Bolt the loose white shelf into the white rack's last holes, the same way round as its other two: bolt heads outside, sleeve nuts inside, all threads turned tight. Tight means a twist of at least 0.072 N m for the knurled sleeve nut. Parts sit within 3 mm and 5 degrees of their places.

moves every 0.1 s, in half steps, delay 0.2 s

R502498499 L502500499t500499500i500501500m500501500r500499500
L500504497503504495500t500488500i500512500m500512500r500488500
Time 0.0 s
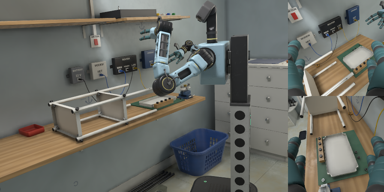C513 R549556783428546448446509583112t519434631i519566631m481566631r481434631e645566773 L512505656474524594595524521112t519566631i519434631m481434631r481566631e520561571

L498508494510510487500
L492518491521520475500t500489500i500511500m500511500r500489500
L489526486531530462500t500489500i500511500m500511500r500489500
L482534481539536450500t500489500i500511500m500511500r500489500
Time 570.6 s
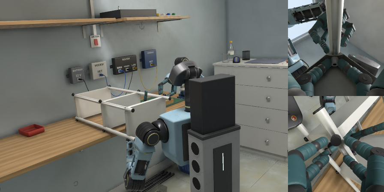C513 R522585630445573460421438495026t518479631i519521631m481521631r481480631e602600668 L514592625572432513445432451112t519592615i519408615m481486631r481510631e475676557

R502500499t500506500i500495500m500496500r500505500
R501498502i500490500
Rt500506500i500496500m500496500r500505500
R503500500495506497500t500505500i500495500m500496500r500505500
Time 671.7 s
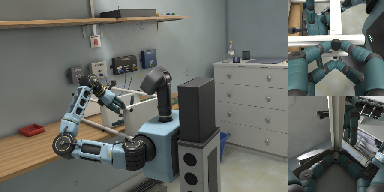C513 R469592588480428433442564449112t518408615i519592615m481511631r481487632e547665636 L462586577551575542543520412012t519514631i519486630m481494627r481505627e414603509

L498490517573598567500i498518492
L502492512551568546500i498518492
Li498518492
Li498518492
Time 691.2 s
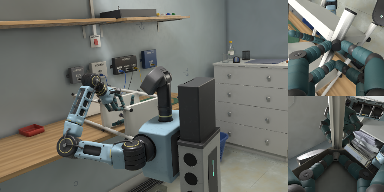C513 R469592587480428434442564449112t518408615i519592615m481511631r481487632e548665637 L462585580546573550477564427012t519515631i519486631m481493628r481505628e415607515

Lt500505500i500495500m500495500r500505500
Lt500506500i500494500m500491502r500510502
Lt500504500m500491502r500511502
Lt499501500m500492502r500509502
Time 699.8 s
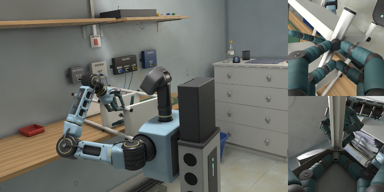C513 R469592587480428433442564449112t518408615i519592615m481511631r481487632e548665637 L462585580546573551478565427013t519515631i519486631m481494628r481507628e415607514

Lt500505500i500495500m500495500r500505500
hold
Lt500502500m500494501r500505501
Li500498500m500493502r500506502
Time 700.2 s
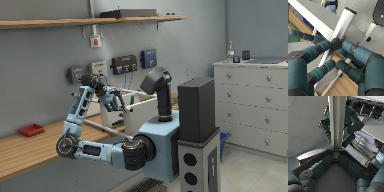C513 R469592587480428433442564449112t518408615i519592615m481511631r481487632e548665637 L462585580546573551478565427022t519520631i519481631m481490628r481511628e415607514

L503500497496494495500t500501500m500492502r500507502
L501502492477468478500i500499500m500493502r500507502
L500504484452436457500
L501506479433410441500m500497501
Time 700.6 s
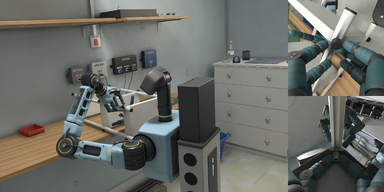C513 R469592587480428433442564449112t518408615i519592615m481511631r481487632e548665637 L462585580546573550482563425024t519520631i519480631m481482630r481517630e415607514

L504506476423398431500r500502501
L508506478420392428500
L512504480419390427500
L516500482419390427500
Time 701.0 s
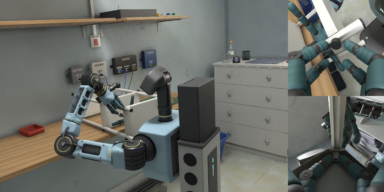C513 R469592587480428433442564449112t518408615i519592615m481511631r481487632e548665637 L462586577547576545540528413025t519521631i519480631m481480631r481520631e414603509

L519496482419390427500
L521492485419390427500
L521490488419390427500e502468462
L521488494418390425500
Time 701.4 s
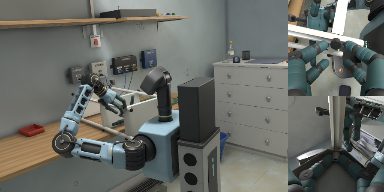C513 R469592587480428433442564449112t518408615i519592615m481511631r481487632e548665637 L464586574551576541582471451025t519521631i519480631m481480631r481521631e414599504

L519486498418390425500
L518484503418390425500
L518484506419390427500
L513482510419390427500
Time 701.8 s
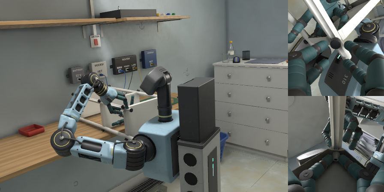C513 R469592587480428433442564449112t518408615i519592615m481511631r481487632e548665637 L467584574557572539571433521025t519521631i519480631m481480631r481521631e414594499

L510482512419390427500
L506484516419390427500
L502486519419390427500e515462465
L498488520419390427500
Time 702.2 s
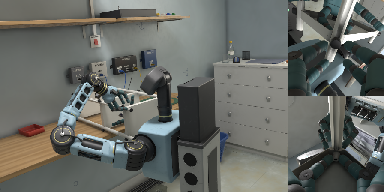C513 R469592587480428433442564449112t518408615i519592615m481511631r481487632e548665637 L469581576560568543515438577025t519521631i519480631m481480631r481521631e416589494

L494490518419390427500
L490494516419390427500
L487496516419390427500
L486500514419388427500
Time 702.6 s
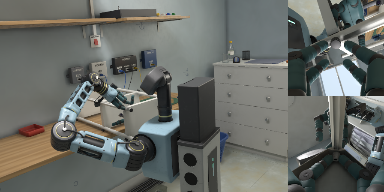C513 R469592587480428433442564449112t518408615i519592615m481511631r481487632e548665637 L468580579558565549449483584025t519521631i519480631m481480631r481521631e418583489

L485504513419388427500
L484508508419390427500
L481510505419390427500
L482512500419390427500e531460475
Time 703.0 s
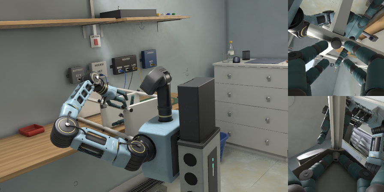C513 R469592587480428433442564449112t518408615i519592615m481511631r481487632e548665637 L465581581553566553415545528025t519521631i519480631m481480631r481521631e422578485

L483514496419390427500
L489516493419390427500
L492518494422394430500
L496514495443422449500
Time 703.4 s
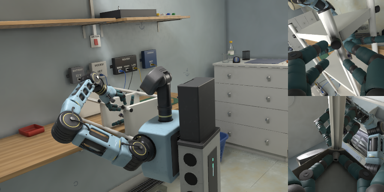C513 R469592587480428433442564449112t518408615i519592615m481511631r481487632e548665637 L462583581548570553443571458025t519521631i519480631m481480631r481521631e426572481

L499508496466452468500
hold
hold
L502500499
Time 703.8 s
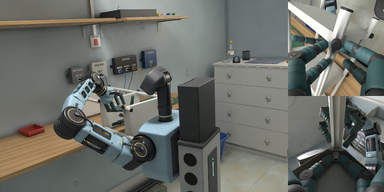C513 R469592587480428433442564449112t518408615i519592615m481511631r481487632e547665637 L462585581546572551471567432025t519521631i519480631m481480631r481521631e429569480

hold
Lt500496500i500505500m500505500r500495500
L502500499500502503500
Lt500496500i500505500r500495500
Lt500496500i500505500m500505500r500495500
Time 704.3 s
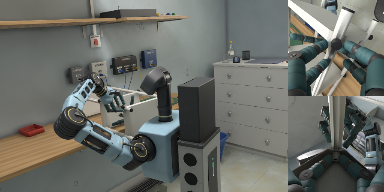C513 R469592587480428433442564449112t518408615i519592615m481511631r481487632e548665637 L462585581546572551472567431019t519518631i519482631m481483631r481518631e429569480

Lt500496500i500505500m500505500r500495500
Lt499500500i500501500m500501500r500498500
L503498500504506505500t500489495i500519491m500517492r500483492
L505494503525534524500t500477487i500535477m500532479r500468479
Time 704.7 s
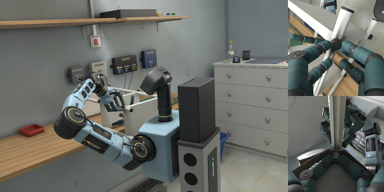C513 R469592587480428433442564449112t518408615i519592615m481511631r481487632e548665637 L462585581546573551471567431015t519516631i519485632m481487631r481513631e429569480

L508490506546562540500t500471483i500542468m500537471r500463471
L508490506546560540500m500531474r500468474
L505492503530542527500t500472483i500543466m500532473r500467473
L503496500r500467472
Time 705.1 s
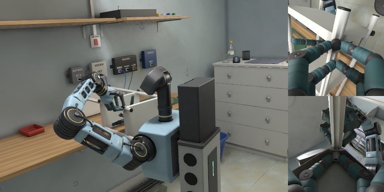C513 R469592587480428433442564449112t518408615i519592615m481511631r481487632e547665637 L463584581547571552451570448010t519513630i519487631m481495627r481505627e427571482

Li500543465
hold
hold
L506494501526534522500
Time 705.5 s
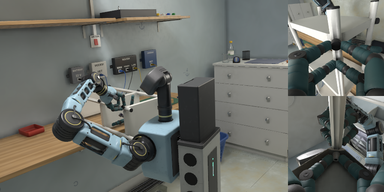C513 R469592587480428433442564449112t518408615i519592615m481512631r481487632e548665637 L463583582548570553440570461010t519513629i519487631m481495627r481505627e426572482

L511490501547562542500
L511490501547562542500
L507492499531542529500
hold
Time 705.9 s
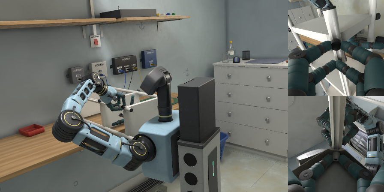C513 R469592587480428433442564449112t518408615i519592615m481511631r481487632e547665637 L464583582549569553427566482010t519513629i519487631m481495627r481505627e424574483

hold
hold
L502498499500500500500
L502498499503504503500t500474485i500541469m500530476r500469475
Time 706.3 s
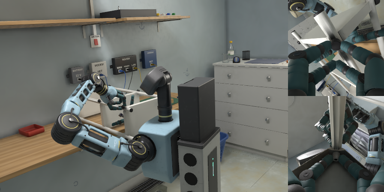C513 R469592587480428433442564449112t518408615i519592615m481512631r481487632e547665637 L464582582550568554420560498010t519513629i519487631m481495627r481505627e424575484

L506494498520528518500t500478489i500535477m500525483r500475483
L510492497540554537500t500482491i500531481m500520487r500479486e489514509
L515490493557578551500t500484493i500528484m500517490r500482489
L515490490565588560500t500486494i500526486m500515491r500485491
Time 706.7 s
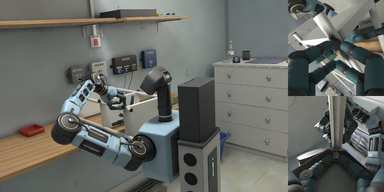C513 R469592587480428433442564449112t518408615i519592615m481512631r481487632e547665637 L465582582551567554417555511011t519513630i519487631m481495627r481505627e423576484

L515492487566592562500t500487495i500524488m500513493r500486493
L517496486568594564500t500489496i500520491m500510495r500490495
R502500499 L514500483569594562500t499490496i500519491m500509496r500491495
L512502483569594562500t499489496
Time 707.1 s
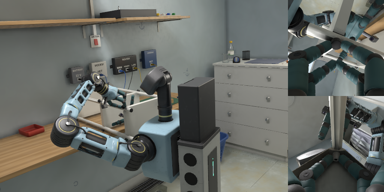C513 R469592587480428433442564449112t518408615i519592615m481512631r481487632e548665637 L468580580556565551428509568012t519514630i519487631m481494628r481506628e420580487

L512506483569594562500
L510506484567590559500
L507506486550568545500
hold
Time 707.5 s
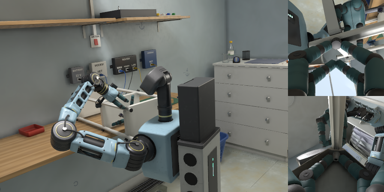C513 R469592588480428433442564449112t518408615i519592615m481512631r481487632e548665637 L469581578559566546472463588012t518514630i519487631m481494628r481506628e417586491

hold
L502500499504506505500
hold
hold
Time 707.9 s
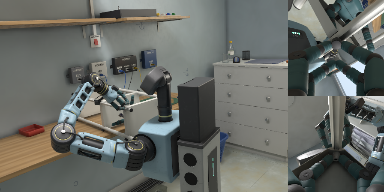C513 R469592588480428433442564449112t518408615i519592615m481512631r481487632e548665637 L470581577560566545486454587012t518514630i519487631m481494628r481506628e416588493

L501504494526534522500t500486494i500523488m500514492r500486492e497508505
L501508489547562542500t500477487i500536476m500526481r500473481
L501508489547564542500t500471483i500542467m500533473r500467473
L501506492531542529500t500471482i500543465m500533472r500467472
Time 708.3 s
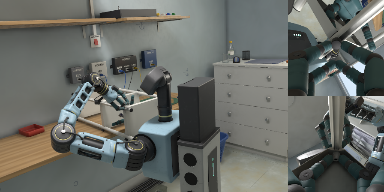C513 R469592588480428433442564449112t518408615i519592615m481512631r481487632e548664637 L470582577560567544500445584011t519514630i519487631m481495627r481505627e416588493

L499502496514520514500i500544465m500534472r500466472
hold
Li500544464
hold
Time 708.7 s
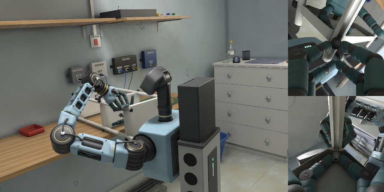C513 R469592588480428433442564449112t518408615i519592615m481512631r481487632e548664637 L470582576559568542522436573010t519513629i519487631m481495627r481505627e416590495

L502500499505506503500
L498504494526534522500
L495508491546562540500
L495508491544560541500
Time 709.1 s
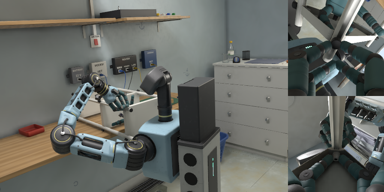C513 R469592588480428433442564449112t518408615i519592615m481512631r481487632e548664637 L470583575559569542531433567010t519513629i519487631m481495627r481505627e415590495

hold
hold
L500500500507508505500
hold
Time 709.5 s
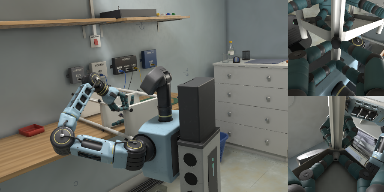C513 R469592588480428433442564449112t518408615i519592615m481512631r481487632e548664637 L469584574558571540554430547009t519513629i519487631m481495627r481505627e415592497

hold
hold
L497502500515518511500
L496504498525532521500
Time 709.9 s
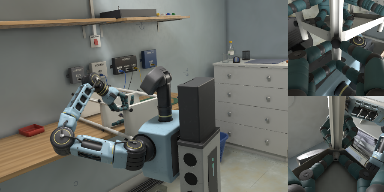C513 R468592588480428433442564449112t518408615i519592615m481512631r481487632e548664637 L469584574558571540555430546009t519513629i519487631m481495627r481505627e415593498

L496504498526532522500
L497502500518522516500
R503500497500500500500 Lt500473485
hold
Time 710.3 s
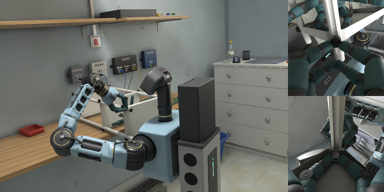C513 R468592588480428433442564449112t518408615i519592615m481511631r481487632e548664637 L469585573557572539567432528006t518510628i519489630m481495627r481505627e414594499

Rm500499500r500504498 Li500538468m500533472
Rm500501501r500507497 Lt501484491i500533474m500531476r500468476
Rm500502501r500510495 Lt501486493i500531478m500529480r500471479
Rr500513495 L498498507t501489494i500527481m500525483r500474482
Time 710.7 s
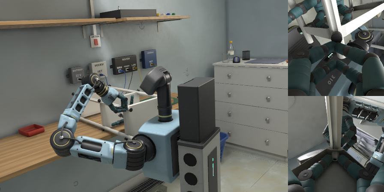C513 R468593588479428434443564449112t518408615i519592615m481511631r481485632e548664637 L468585573557572539568432527000t518503625i519494628m481495627r481505627e414594499

Rr500516494 L498496504t501499500i500513493m500511494r500489494
Rm500502501r500517494 L496492501t501513505i500493501m500492502r500509502
L494490499t501517505i500485502m500484503r500516503
L493488498t501516504
R504498492m500498500r500516494 L496490493i500486502r500510502
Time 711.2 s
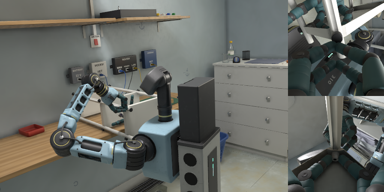C513 R468593588479428434442564449112t518408615i519592615m481512631r481487631e548664637 L468584573557572539568432527001t518510628i519492629m481492628r481508628e414594498

R502498493m500494498 L496492493t500503500i500494501
Rm500489496r500513495 Li500498501
Rm500486494r500511495 Lt500499500i500501500
Rr500510495
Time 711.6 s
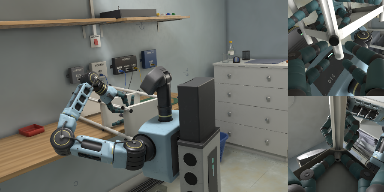C513 R469593588480428433442564449112t518408615i519592615m481515632r481491631e548664637 L467583573557572540568432527027t518522631i519478631m481479631r481520631e414594498

Rr500509495 Li500501500
hold
hold
hold
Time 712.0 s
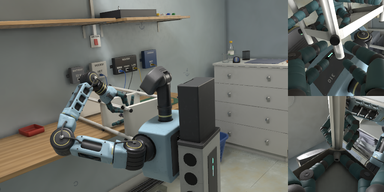C513 R469592588480428433442564449112t518408615i519592615m481513631r481489631e548664637 L467583573557572540568432527026t518521631i519479631m481479631r481520631e414594498

L501500502
R503502500 L499502506
L499502508
R501502502 L499502511502500499500
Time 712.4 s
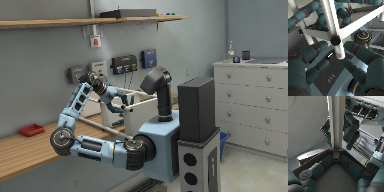C513 R469592588480428433442564449112t518408615i519592615m481512631r481488631e548664637 L467583573557572540568432527026t518521631i519479631m481479631r481520631e414594499

Rr500502500
Rm500488495r500503500
Rm500488495r500505499
Rr500509497
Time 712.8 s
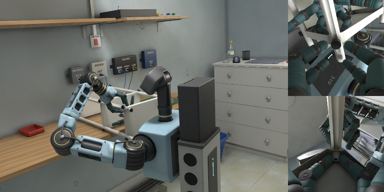C513 R469593588480428433442564449112t518408615i519592615m481510630r481485633e548664637 L466583575557572540567431527026t518521631i519479631m481479631r481520631e414594499

R503500500m500489495r500512495
Rr500516493
hold
hold
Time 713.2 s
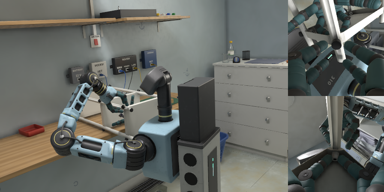C513 R469593588480428433442564449112t518408615i519592615m481510630r481486632e548664637 L466583575557572540567431527026t518521631i519479631m481479631r481520631e414594499

Rr500504499
Rr500506498 L502500499497496497500
Rr500509497 L507500502482476484500
Rr500513495 L511498507463452468500
Rr500517493 L513494510449432454500e506476479
Rr500518492 L512492511441422447500
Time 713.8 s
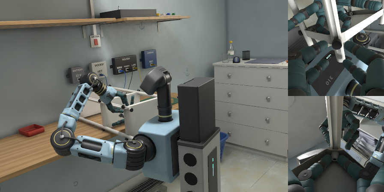C513 R469593588480428433442564449112t518408615i519592615m481510630r481485632e548665637 L467583575558571540560429538026t518521631i519479631m481479631r481520631e414594499

L509490511439418444500
L506490511441420447500
L505494509457440460500
L505498506
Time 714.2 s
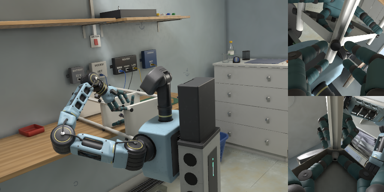C513 R469593588480428433442564449112t518408615i519592615m481510630r481486632e548664637 L468582577560568543516437576026t518521631i519479631m481479631r481520631e416590495

hold
L504502502
L503500500499498498500
hold
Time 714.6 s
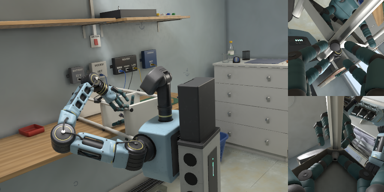C513 R469593588480428433442564449112t518408615i519592615m481510630r481486632e548664637 L469582578560566545498445584026t518521631i519479631m481479631r481520631e416588494

hold
hold
L505498496t500498500i500502500m500501500r500498500
R503500500 L506498495498500501500t500496500i500505500m500509500r500495500
R504498502 Lt500496500
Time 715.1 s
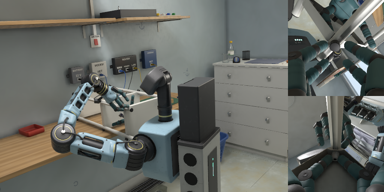C513 R469593588480428433442564449112t518408615i519592615m481510630r481486632e548664637 L469582578560566545497446584024t518520631i519480631m481480631r481520631e416588494

Lt500496500i500505500m500504500r500495500
L504500499t500496500i500505500m500504500r500495500
L503500497501504502500t500496500i500505500r500496500
L502502496512518511500t500495498i500509497m500508497r500492497
